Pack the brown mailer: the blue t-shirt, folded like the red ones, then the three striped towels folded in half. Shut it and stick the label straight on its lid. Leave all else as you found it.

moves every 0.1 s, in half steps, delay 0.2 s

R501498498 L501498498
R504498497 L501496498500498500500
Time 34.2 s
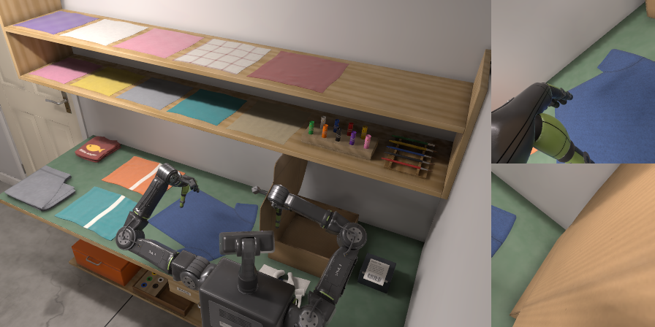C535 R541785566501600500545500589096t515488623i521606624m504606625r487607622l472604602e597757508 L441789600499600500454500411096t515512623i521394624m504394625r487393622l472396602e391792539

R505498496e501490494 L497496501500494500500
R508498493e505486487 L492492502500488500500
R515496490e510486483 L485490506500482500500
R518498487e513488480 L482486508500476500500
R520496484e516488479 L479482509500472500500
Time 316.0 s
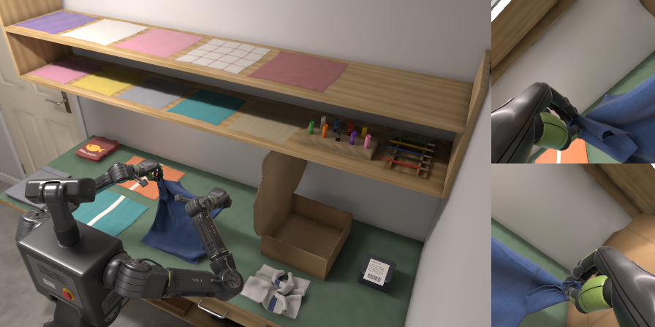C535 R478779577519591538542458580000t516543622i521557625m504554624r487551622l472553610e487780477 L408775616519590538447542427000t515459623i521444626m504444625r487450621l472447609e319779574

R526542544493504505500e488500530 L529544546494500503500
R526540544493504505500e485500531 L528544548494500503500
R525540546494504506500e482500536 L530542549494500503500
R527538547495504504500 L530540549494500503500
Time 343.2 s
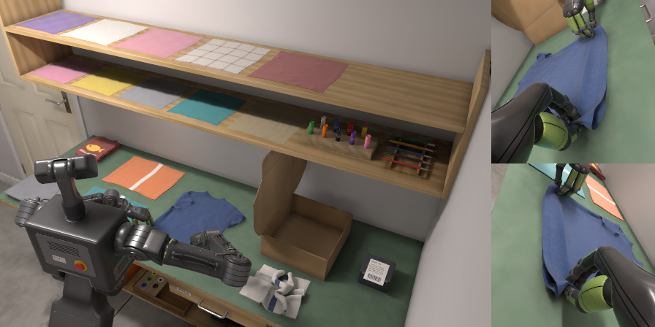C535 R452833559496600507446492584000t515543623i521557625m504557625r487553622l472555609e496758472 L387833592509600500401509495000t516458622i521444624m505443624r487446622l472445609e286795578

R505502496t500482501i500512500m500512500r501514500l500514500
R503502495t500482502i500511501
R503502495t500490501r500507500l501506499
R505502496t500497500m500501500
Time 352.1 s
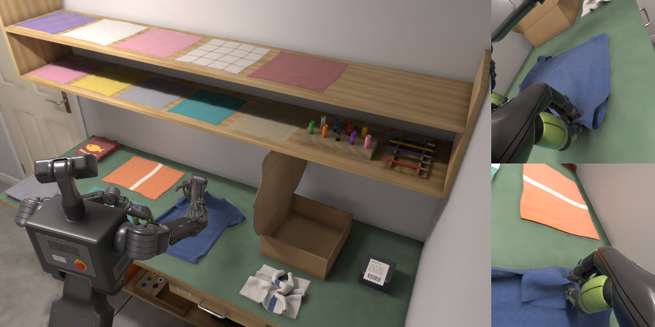C535 R431830651495599509453490588000t516544621i520557625m504556624r487554622l472555609e454782550 L390829591507600500400507495000t516458622i521444624m505443624r487446622l472445609e289794580

R531476481507498504500 L529482484501502503500
R534480480507498504500e533500477 L533488482
R537486479507498504500 L534492480499502502500
R539492478509498505500 L534496480498502503500
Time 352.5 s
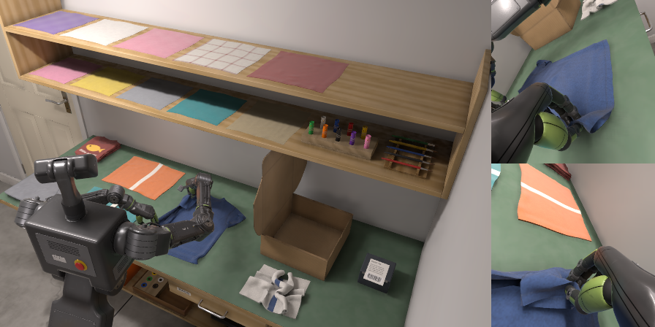C535 R437825648492599515453483586000t516544621i520557625m504556624r487554622l472555609e461783545 L396826588505600500400505496000t516458622i521444624m505443624r487446622l472445609e296794582

R538498477509498505500 L534500480
R534504480506496506500 L531506481501500503500
R529510482506496506500 L528510483
R525514484505498503500 L524514486501502503500
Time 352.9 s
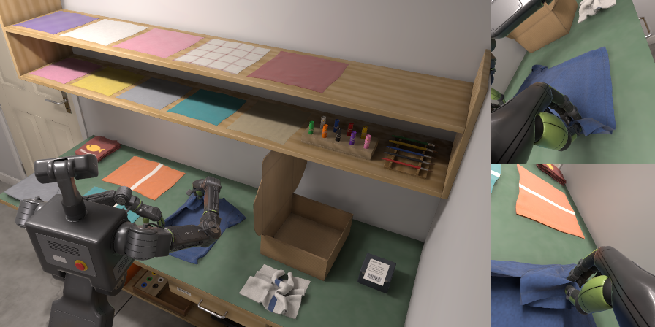C535 R446825644488597520452477584000t516544621i520557625m504556624r487554622l472555609e466785539 L403826584503600500400503497000t516458622i521444624m505443624r487446622l472445609e305796583

R518514487505498503500 L518516487
R514514492505498503500 L512514491
R509516491505500503500 L508514493499500502500
R506514494505500503500 L505514496
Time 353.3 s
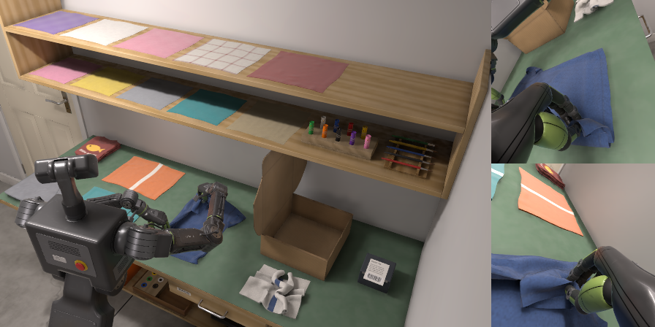C535 R451828641485596524451472583000t516544621i520557625m504556624r487554622l472555609e467788536 L408830582501600500400501498000t516458622i521444624m505443624r487446622l472445609e310797582

R503512495504498500500 L502510497
hold
hold
L498498499502500501500
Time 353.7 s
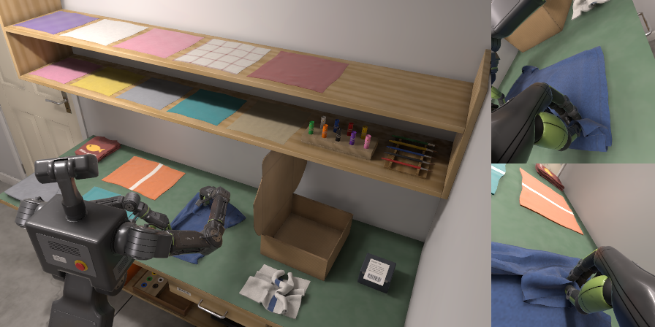C535 R452831641484595526451469581000t516544621i520557625m504556624r487554622l472555609e467790534 L409832581500600499400500498000t516458622i521444624m505443624r487446622l472445609e311798581

hold
hold
hold
hold
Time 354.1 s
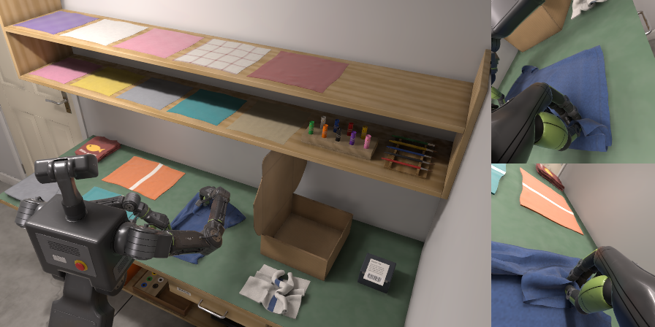C535 R452831641484595526451469581000t516544621i520557625m504556624r487554622l472555609e467790534 L409832581500600500400500498000t516458622i521444624m505443624r487446622l472445609e311798581

hold
R497496498
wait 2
L503498499
Rt500504498i500495498m500501500r500502500l500503501 L505498498t501494498i499504499m500501500r500498500l500498500
R498496499t500492502i501504500m500508502r500509500l499509501 L508498498t500505500i499496500m499495500r500492500l500493500
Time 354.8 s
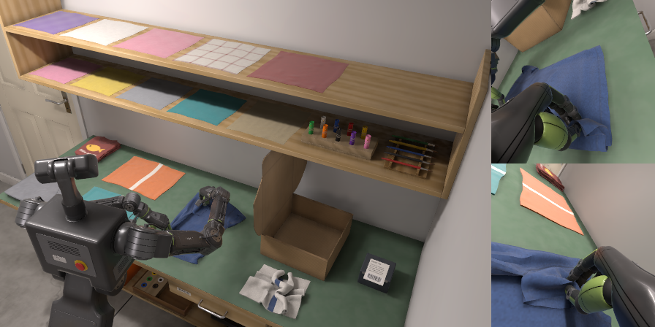C535 R451831641485595526451469581000t516544621i520557625m504556624r487554622l472555609e467790534 L409832582500600500400500498000t516458622i521444624m505443624r487446622l472445609e311798581

Rt499481503i501513501m500515502r500516500l498516501 L508498498t500515502i500489501m499489501r500490500l500489500
Rt499478503i500515501m500514501r501513500l500515500 L508498498t500518502i500487501m500489501r500486500l500486500
Rr500510500l501510499 L507498499m500492501l500491500
R497494498r500506500l501506499 L508496498i500496500l501494500
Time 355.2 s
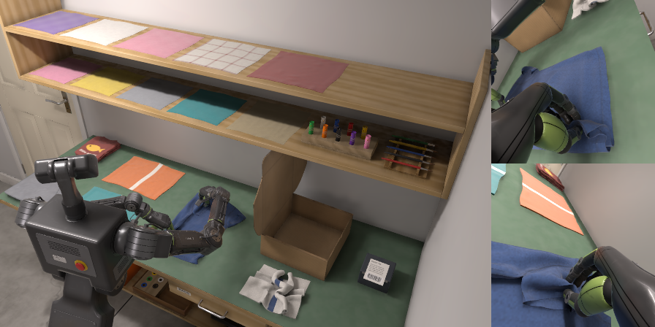C535 R452831641484595526451469581024t515529624i521568626m504569625r487567622l471569610e467790534 L411832581500600500400500498020t516469624i521435625m504434625r487436622l472434609e314798582

L510496499m500499500
R499496497 L513496498
L513494498
R498496499 L512494500
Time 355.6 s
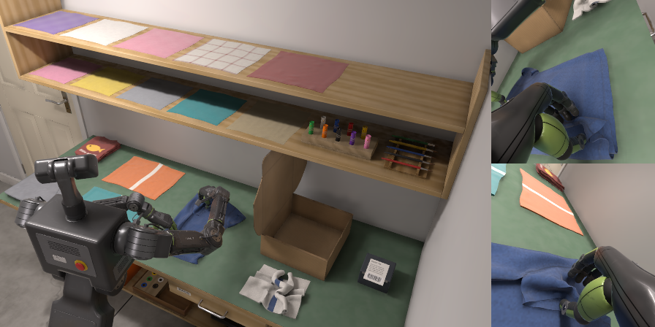C535 R451831641485595527451469581036t515521624i521572626m504572625r487573622l472575609e467790534 L414832581500600500400500498030t515476624i521431625m504431625r487430622l473428609e316798582

R498494499 L510494499
R499488497 L505488498
R500478496498500499500 L500478500500498500500
R503460495495500497500 L498460499500494500500
